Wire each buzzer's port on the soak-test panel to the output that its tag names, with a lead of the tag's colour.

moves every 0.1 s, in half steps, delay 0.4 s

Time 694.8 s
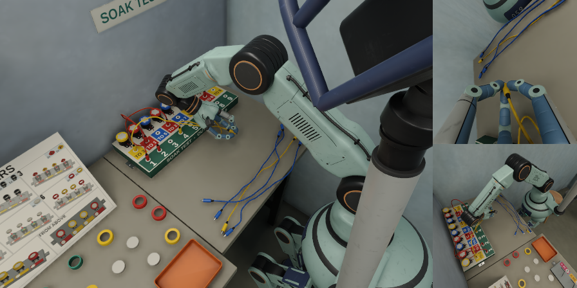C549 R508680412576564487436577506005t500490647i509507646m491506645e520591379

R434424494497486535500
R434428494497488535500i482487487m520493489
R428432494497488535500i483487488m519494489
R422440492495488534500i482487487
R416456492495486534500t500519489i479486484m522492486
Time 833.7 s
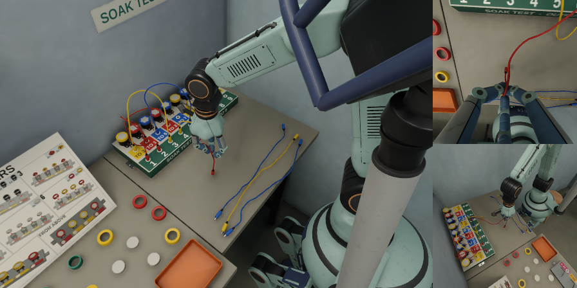C549 R489664379500600500592500539009t500498646i497508646m477513646e559555351

hold
R506500496500502500500
R515502493500506500500
R529504491500508500500
R539506492500508500500
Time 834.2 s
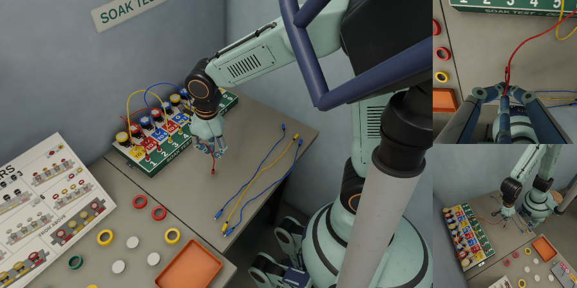C549 R489664379500600500592500539009t500498646i497508646m477513646e559555351

R547512499500508500500
R549518511501508498500
R545522522501510498500
R540526531500510500500
R538528536500508500500
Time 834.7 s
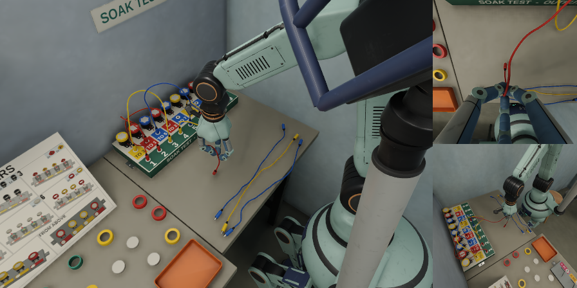C549 R495665377499600500594500534009t500498646i496508646m477513646e563554349

R538528538500508500500
R536530538500510500500
R534532537503510499500
R534532537503508499500
R534532537500508500500
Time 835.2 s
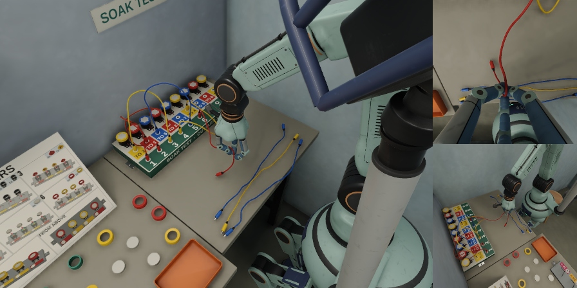C549 R507671383499600500597500526009t500498646i495507646m477513646e566553349

R532534536500508500500
R530536536503508499500
R528536535503510499500
R530536536500510500500
R527534533500508500500
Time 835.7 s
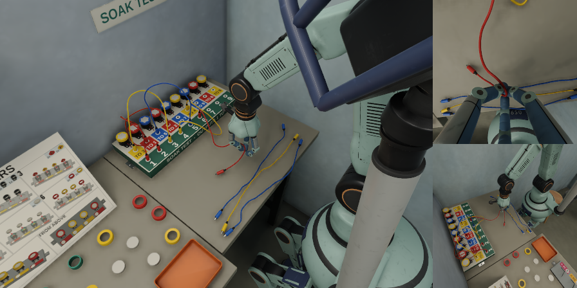C549 R517680393499600500598500518009t500498646i495508646m477513646e563555352

R524530527500508500500
R517520518500508500500
R511512512502506501500
R504506506
hold
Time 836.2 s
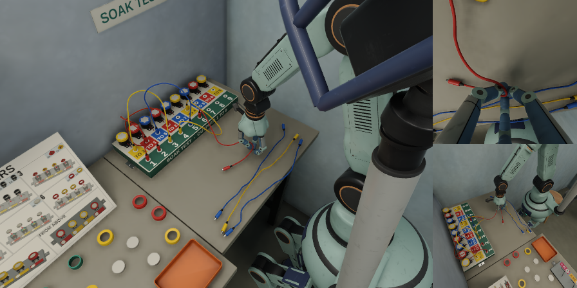C549 R525690403500600500600500509009t500498646i495508646m477513646e558558360

hold
hold
Rt500496500i506497501m496503500
hold
Ri506497501m495503500
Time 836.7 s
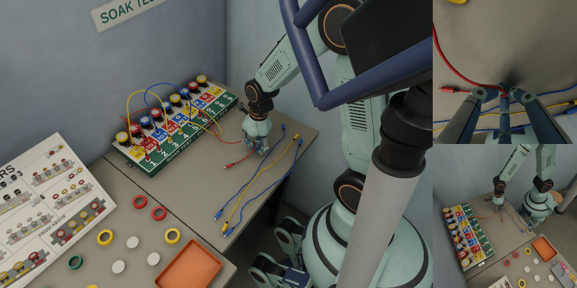C549 R527693406499600501600501505009t500498646i495507646m477513646e557559363

Rt500496499i506497500m495503500
Rt500496499i506497500m495503500
Rm495503500
Rt500496499i505499500m494503500
Rt500496499i504500500m494503500
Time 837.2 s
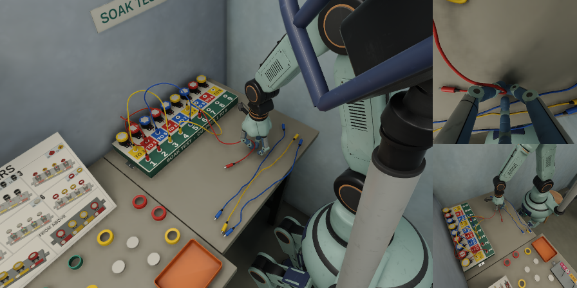C549 R527693406499600501600501505013t500493647i499507647m474516647e557559363

Rt500496499i503501500m494503500
Rt500496499i503502500m495503500
Rt500494500i503502500
Rt500493501i503502500m498501500
Rt500492502i503502500
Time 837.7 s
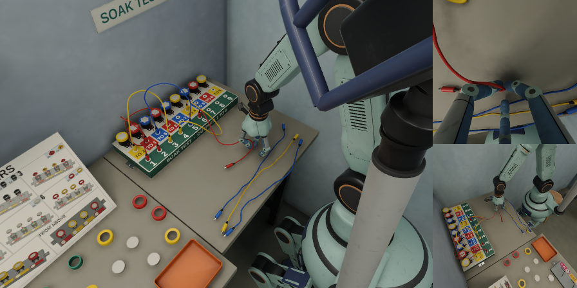C549 R527693406499600501600501505024t500487645i506504646m466520647e557559363

Rt500492501i503502500
Rt500492501i503502500
Rt500493501i503502500
Rt500492501i503502500
Rt500492501i503502500
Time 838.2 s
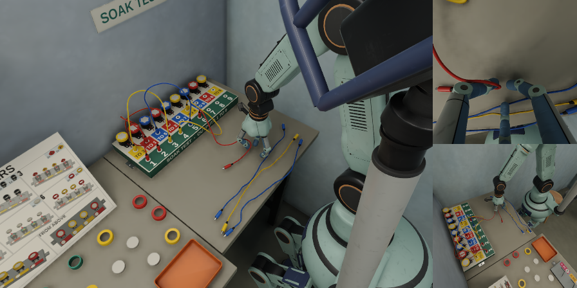C549 R527693406499600501600501505036t500478645i510506646m461522647e557559363

Rt500493500i503502499
Rt500493500i503502500
Rt500493499i503501499
Rt500493500i504502500
Rt500495500i504502500
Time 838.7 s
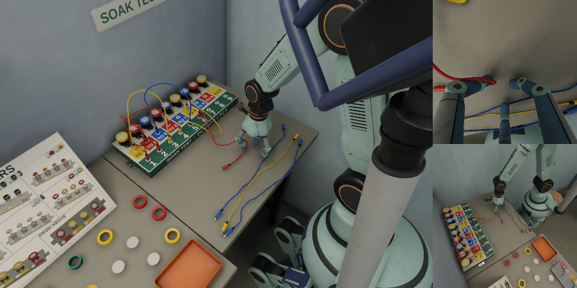C549 R527693406499600501600501505047t500467647i514509646m461522647e557559363

Ri505503501
Ri505503501
Ri505503501
Ri505503501
Ri505503500
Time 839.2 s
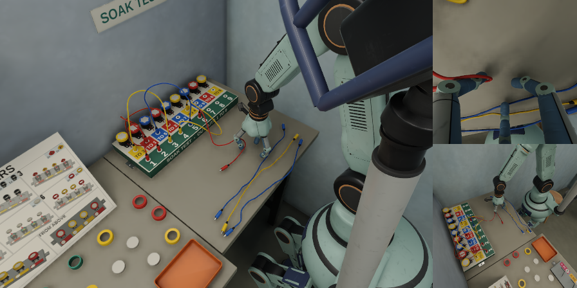C549 R527693406499600501600501505057t500456647i519511645m461522647e557559363

R498500499i505503500
R493500496i505503500
R485498488i505503500
R479496482i505503500
R472490478i505503500
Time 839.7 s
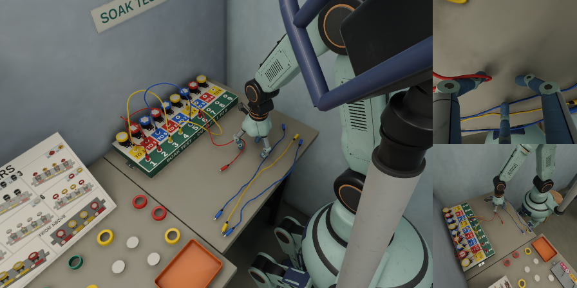C549 R527693406499600501600501505063t500456647i526515647m461522647e557559363

R468482476i505503500
R469470479i505503500
R476462483i505503500
R481460487
R486466491i502501500
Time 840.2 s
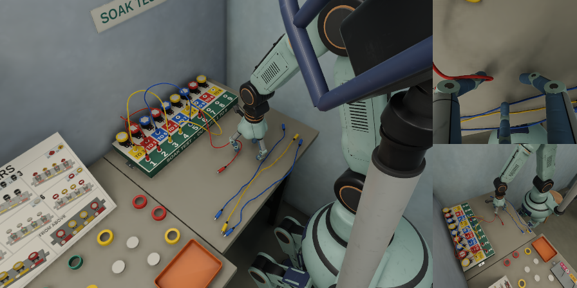C549 R523692402500600501600500505069t500456647i533519647m461522647e556559362

R491476495
R495484496
R498492499
R500496500
hold
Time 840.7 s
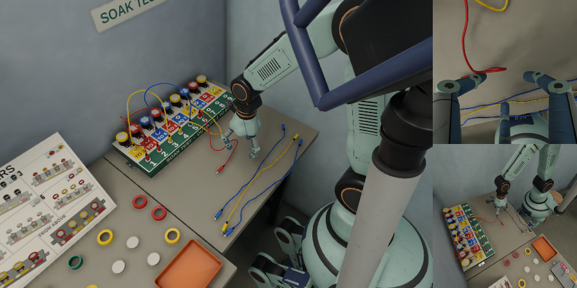C549 R517683398499600501600501505073t500456647i539522647m461522647e560556356

hold
hold
hold
hold
hold
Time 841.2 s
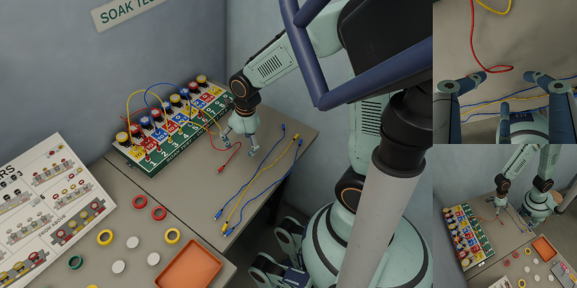C549 R516680397499600501600501505073t500456647i539522647m461522647e561555354

hold
hold
hold
hold
hold
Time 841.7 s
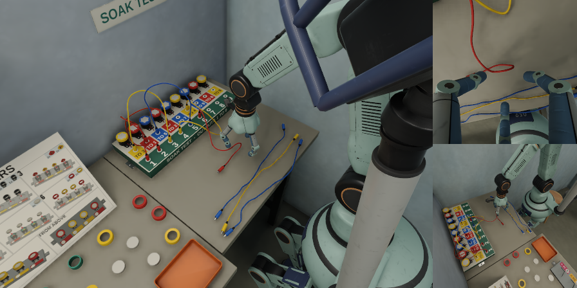C549 R516680397499600501600501505073t500456647i539522647m461522647e561555354

hold
hold
hold
hold
hold
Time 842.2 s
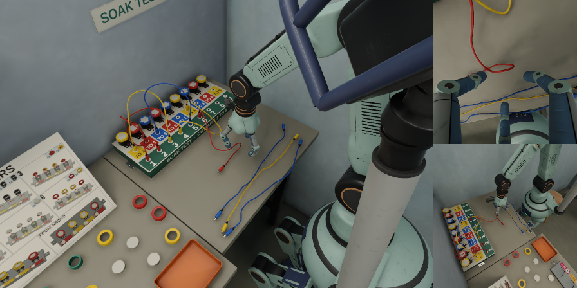C549 R516680397499600501600501505073t500456647i539522647m461522647e561555354

hold
hold
Rt500507501i496498501m504497501
hold
Rt500507501i496498501m504497501
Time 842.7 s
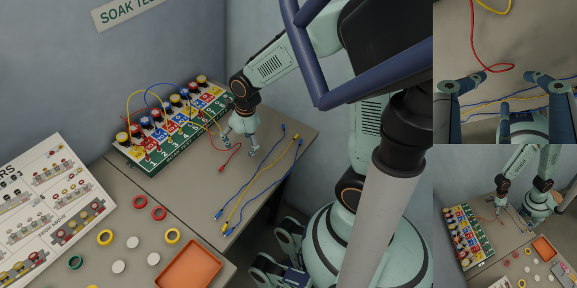C549 R516680397499600501600501505073t500456647i539522647m461522647e561555354

Rt500508499i495497500m505497500
Rt500509499i495497500m506497500
Rt500509499i495497500m506497500
Rt500506500i495497500m505497500
Ri495497500m505497500
